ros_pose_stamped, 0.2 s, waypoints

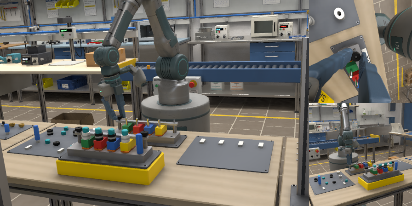R 390 -165 84, -12 11 -99, -69 71 16, 23. Base. Camera 1765 273 496, -95 -20 -25, -19 98 -6
pose: {position: {x: 0.3898, y: -0.1649, z: 0.0837}, orientation: {x: 0.376, y: -0.923, z: -0.075, w: 0.034}}
gripper: {position: 0.0232}
base: {forward: 0.0000, left: 0.0000, turn_left: 0.000}

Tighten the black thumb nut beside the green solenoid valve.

pose: {position: {x: 0.3945, y: -0.1613, z: 0.0835}, orientation: {x: 0.133, y: -0.988, z: -0.078, w: 0.012}}
gripper: {position: 0.0131}
base: {forward: -0.0001, left: 0.0001, turn_left: 0.000}
